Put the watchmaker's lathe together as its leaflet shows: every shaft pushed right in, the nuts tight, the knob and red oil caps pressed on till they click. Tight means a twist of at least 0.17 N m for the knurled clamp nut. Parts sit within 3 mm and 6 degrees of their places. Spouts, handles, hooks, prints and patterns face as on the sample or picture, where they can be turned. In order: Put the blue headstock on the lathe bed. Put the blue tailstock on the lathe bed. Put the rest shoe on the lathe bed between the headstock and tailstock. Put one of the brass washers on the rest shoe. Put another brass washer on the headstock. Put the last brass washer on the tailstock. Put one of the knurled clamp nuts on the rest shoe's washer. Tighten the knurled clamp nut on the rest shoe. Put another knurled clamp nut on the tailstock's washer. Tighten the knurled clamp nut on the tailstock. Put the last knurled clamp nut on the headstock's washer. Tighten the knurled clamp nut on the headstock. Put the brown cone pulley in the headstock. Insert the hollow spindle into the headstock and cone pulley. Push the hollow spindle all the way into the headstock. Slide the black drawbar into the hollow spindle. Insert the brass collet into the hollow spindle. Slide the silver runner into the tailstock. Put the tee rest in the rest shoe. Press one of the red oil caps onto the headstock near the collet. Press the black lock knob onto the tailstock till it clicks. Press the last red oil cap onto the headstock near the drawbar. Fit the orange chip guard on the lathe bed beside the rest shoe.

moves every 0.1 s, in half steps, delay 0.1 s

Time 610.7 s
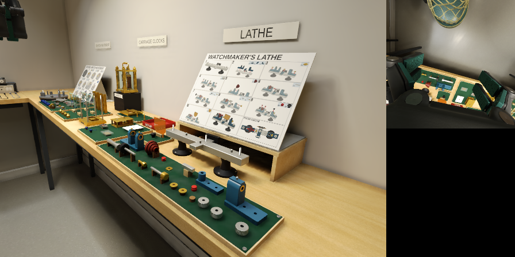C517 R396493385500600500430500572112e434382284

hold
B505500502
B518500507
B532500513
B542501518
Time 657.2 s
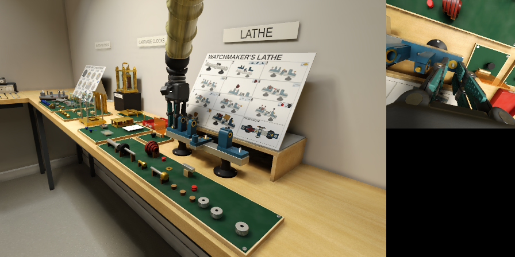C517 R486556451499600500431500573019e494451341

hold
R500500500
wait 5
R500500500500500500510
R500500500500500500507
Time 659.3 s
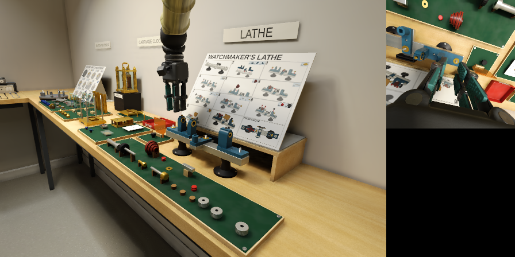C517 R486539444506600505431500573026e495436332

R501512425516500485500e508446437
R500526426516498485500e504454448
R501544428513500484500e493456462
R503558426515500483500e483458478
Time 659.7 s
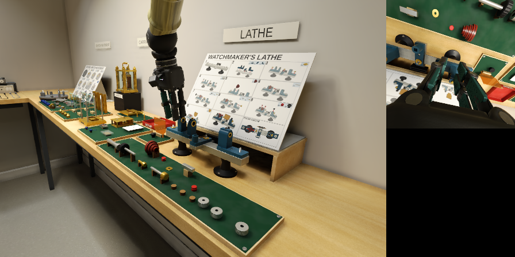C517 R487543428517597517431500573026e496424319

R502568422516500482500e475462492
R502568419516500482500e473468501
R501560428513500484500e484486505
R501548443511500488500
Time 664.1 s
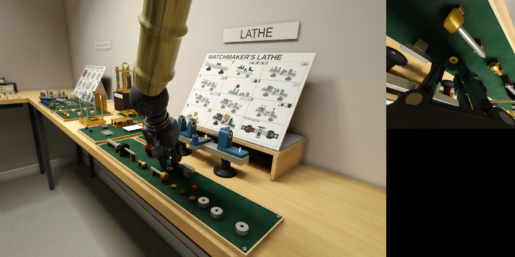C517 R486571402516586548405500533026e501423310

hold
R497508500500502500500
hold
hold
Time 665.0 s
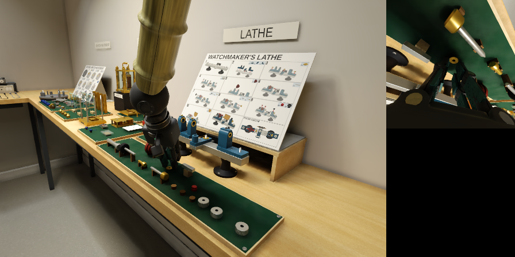C517 R486570402516586547406500533018e499422310

R547428495500506500500e442422488
R560426495500508500500e425418496
R570430495500510500500
R578438492497510500500
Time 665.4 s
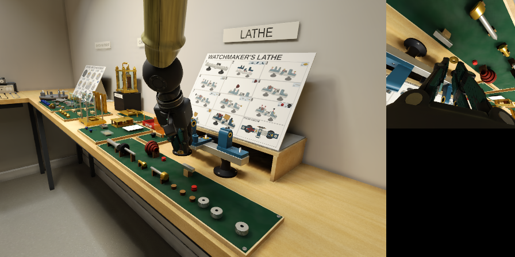C517 R496556401518586547407499537018e488406307

R582442491499510498500
R580446495499510498500
R579458493500510500500e413476557
R576472496500510497500e450496543
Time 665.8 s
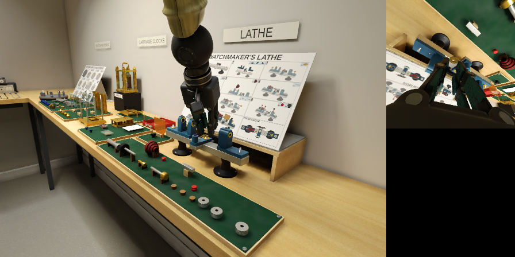C517 R513543399521587545410499544018e466394315

R575486491499510498500e475508536
R575494491500510500500e489514532
R556506496500508500500e511518517
R532520498e530520502
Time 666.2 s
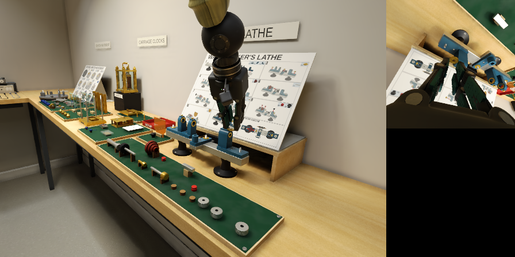C517 R530539397524587544413499550018e459395324

R517536496500504497500e547522491
R512544498e557524482
R504538499e552522482
R503524500e536516484
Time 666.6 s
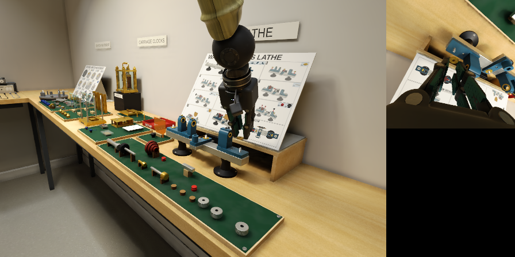C517 R535546397526586543415500552018e468400323

R500512500e522510490
R499506498e513506494
R500502500e506502498
Re502502499
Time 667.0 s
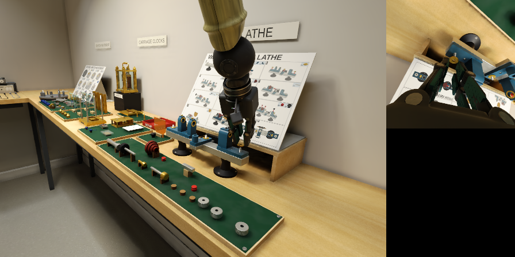C517 R536550397526586543415500552018e473402321

hold
hold
hold
hold
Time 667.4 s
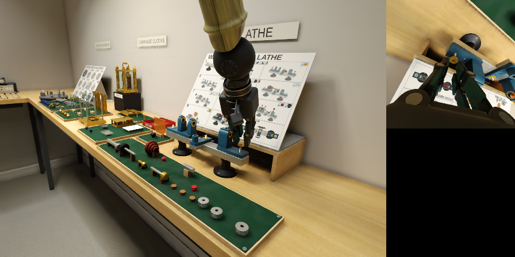C517 R536550397526586543415500552018e473402320

hold
R498502501
R497504500
R497504500
R498504501
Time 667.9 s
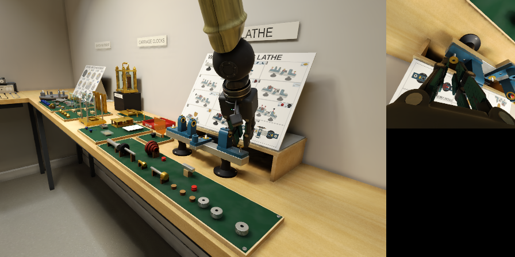C517 R536550397526586543415500552018e474402320

R498506501
R500510500
R500510500
R500512500
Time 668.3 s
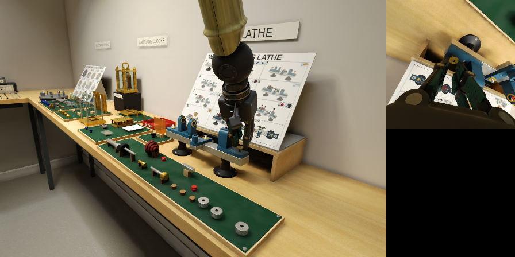C517 R536552397526586543415500552018e476403319

R500512500
R500510500
R499508498
hold
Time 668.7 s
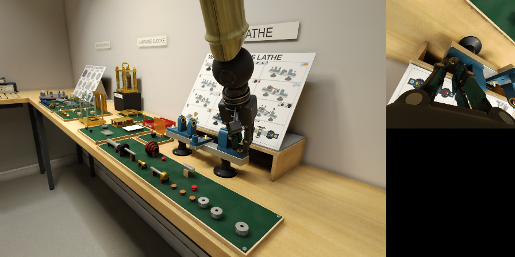C517 R536554397526586543415500552018e479405318

hold
R498500501
hold
hold
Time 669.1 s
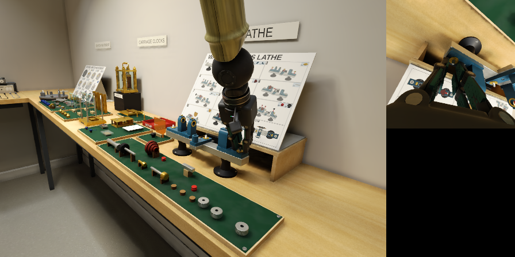C517 R536554397526586543415500552018e480405317

hold
hold
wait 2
R500500500500500500509
hold
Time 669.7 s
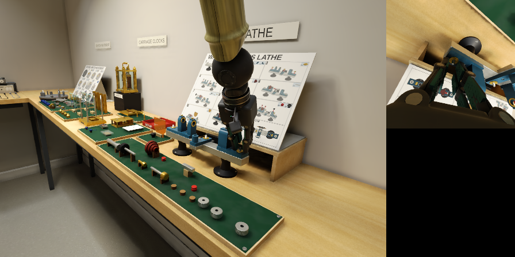C517 R536554397526586543415500552018e480405317

hold
hold
R498494501
R498482501
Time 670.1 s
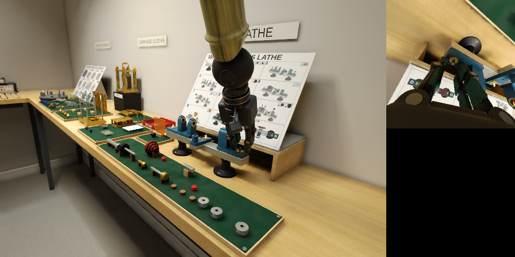C517 R536554397526586543415500552027e480405317

R499460498
R497438500497500500500
R496432495496498498500e393464552
R491448492493492498500
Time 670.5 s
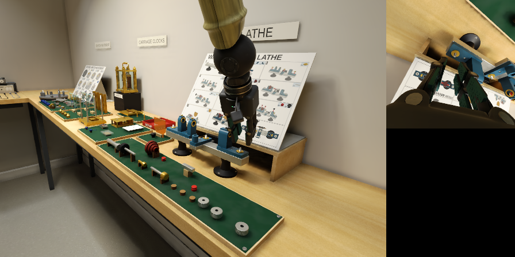C517 R536546397526587543415500552027e466400324

R491476476490484497507
R488506463483476495500
R480526452477466493500
R468538438471456492500e493504508
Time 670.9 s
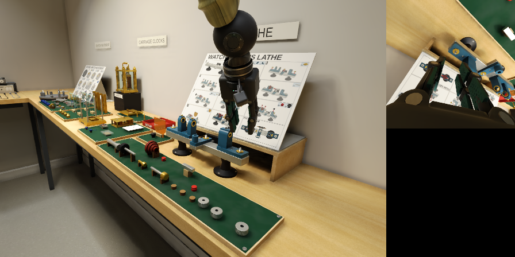C517 R534541392523589539409506542034e454396329

R465544428469448494500e504504502
R466546419469444497500
R466548419469442499500
R463548422470440501500e509512508
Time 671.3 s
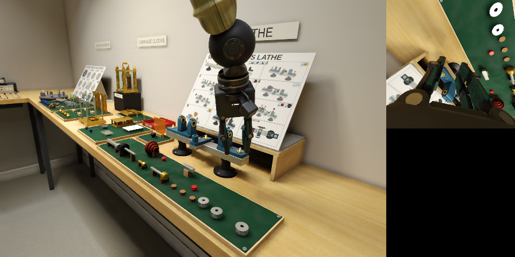C517 R527550376515595526401515502034e454397330

R464548423471440502500
R466548422474440506500e503520523
R471542431477448506500
R475532446482458507500e496520527
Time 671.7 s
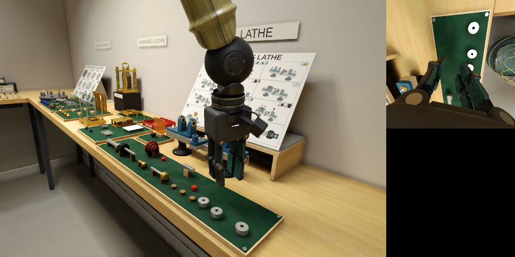C517 R519561359505599510411509455034e457400332

R480524462488468504500e494518525
R487516474493480503500e497512515
R493508485494490502500e501506507
R497504493497494502500e501504504
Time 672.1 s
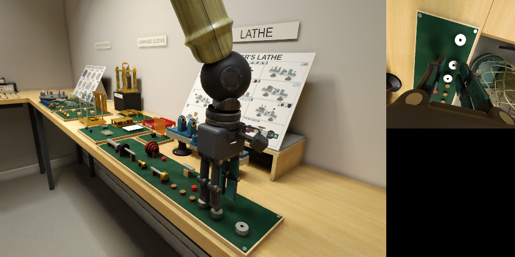C517 R514566350500600501425501434034e456403336

R498502497e501502502
hold
hold
hold
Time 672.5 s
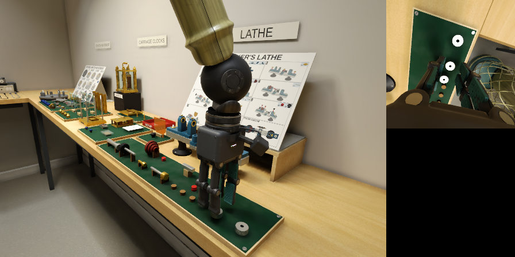C517 R514567349499600500427499432034e457404337

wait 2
R502510499
R503520500500500497500
R503526500
R500522500
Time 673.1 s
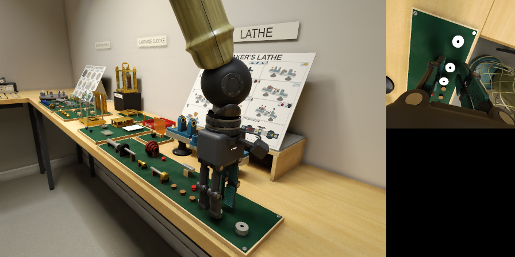C517 R514569349500600500427500432034e458405337

R500514500
R500508500
hold
hold
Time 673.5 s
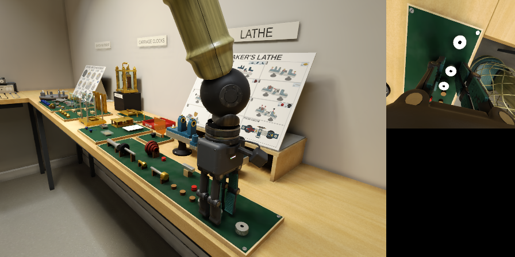C517 R514573349500600500427500432034e461408338

R499500498500498500466
hold
hold
R498498501
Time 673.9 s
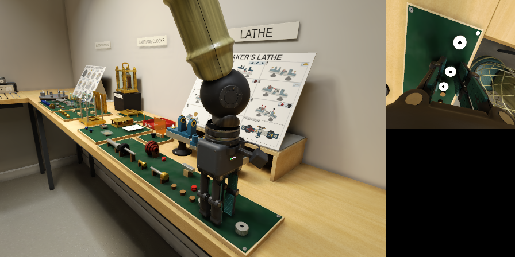C517 R514573349500600500428500431022e461408338

R498496501
R500488503
R499476506e486486496
R498460527500498500500e467482503
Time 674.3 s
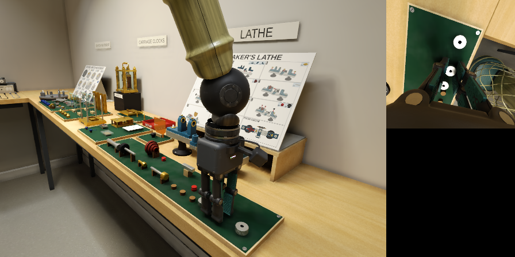C517 R514572349500600500428500431021e460407338

R497450551500494500500e447484517
R496448575498492501500e438492529
R496450591500490500500
R497450595500488500500
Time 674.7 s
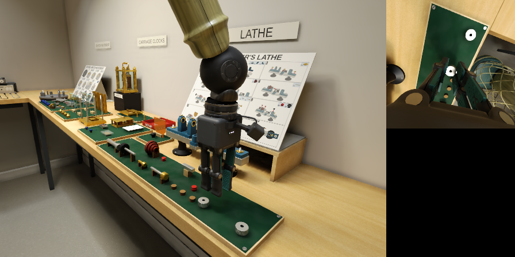C517 R514562359500600500430500428020e450404341

R495450593500488500500e455502523
R495450593500488500500e475498507
R497452595503490500500e490496497
R498452594501490502500e498496497
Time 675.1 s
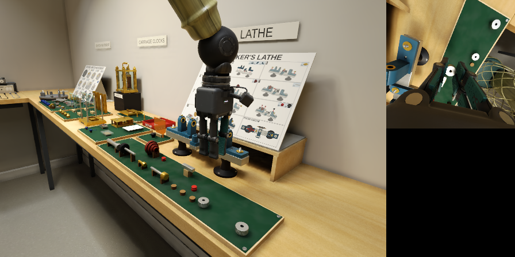C517 R513551380500600499437499422020e440404346

R497454592500488500500e503500500
R496466585502490499500e505506503
R496482575503492500500e509514511
R497506569501492502500e513528523
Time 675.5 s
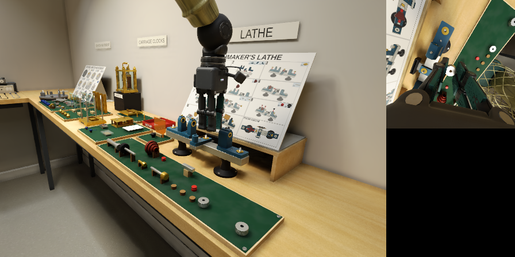C517 R513542400500600499443500418020e439405347

R498530568500492500500e513540533
R497542561500492500500e513546533
R497540551502494499500e511542530
R499528534502496499500
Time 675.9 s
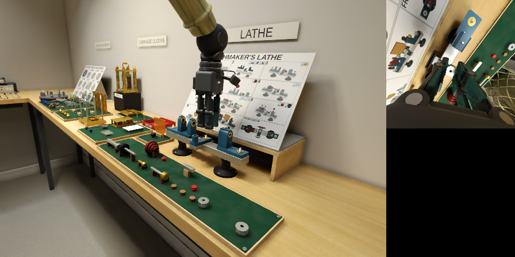C517 R512546415500600499449499414020e442413354

R499518521
R499510511
R499506506
hold
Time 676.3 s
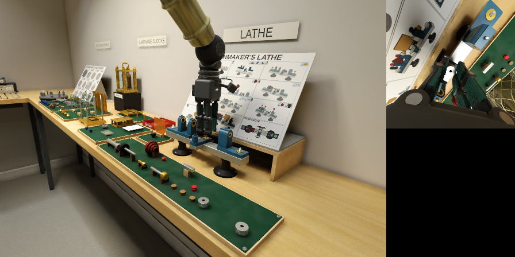C517 R512551421500600499450499413020e443418357

hold
R499498498500498500500
hold
hold
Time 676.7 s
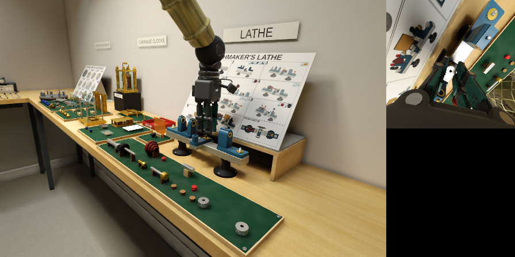C517 R512552421500600500450500413020e443418357

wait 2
R500500500
R500504503503500500500
R500508503
R500508500
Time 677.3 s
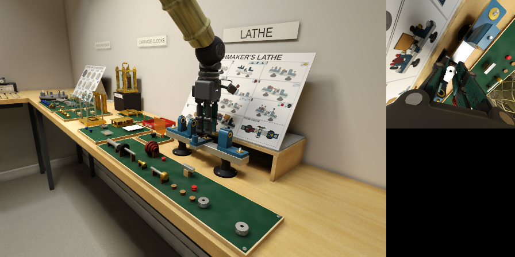C517 R512552421500600501451501413020e443418357

R499508498
R499508498
R500508500
R500506500
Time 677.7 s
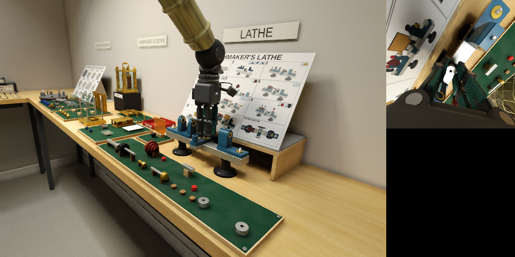C517 R512554421500600501451501413021e444419358

R498508501
hold
hold
R498506501500516500500e498504504
R498502501500534500500
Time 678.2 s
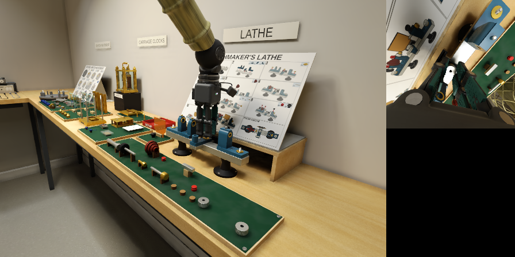C517 R512554421500600501451501413020e444420358

R498502501500540500500e492504506
R498502501500536500510e504502499
R498502501500522500508
hold
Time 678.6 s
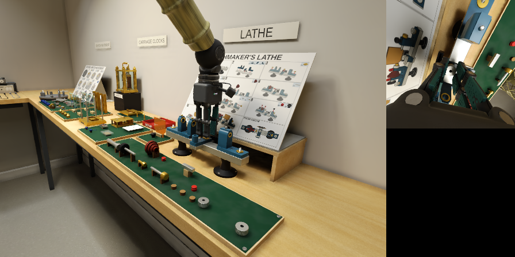C517 R512554421500600501430500429021e443420358

hold
R502498496
R512500480
R521500468e525488483
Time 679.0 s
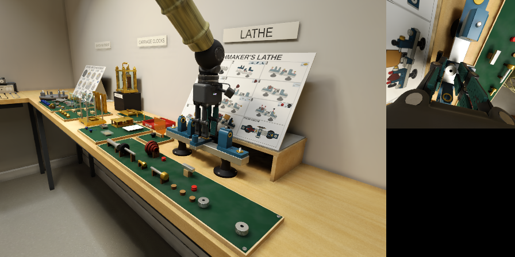C517 R512554421500600500427500431029e442420359

R521498481e526494487
R515498503e514508502
R496500524
R475500536
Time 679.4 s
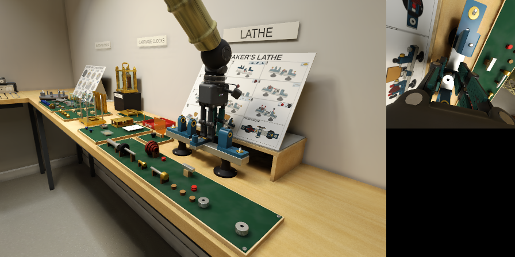C517 R516554418500600501427500431029e446419357

R467500542500500500500
R467500539e489504506
R472500520e504492492
R485500497e504484486
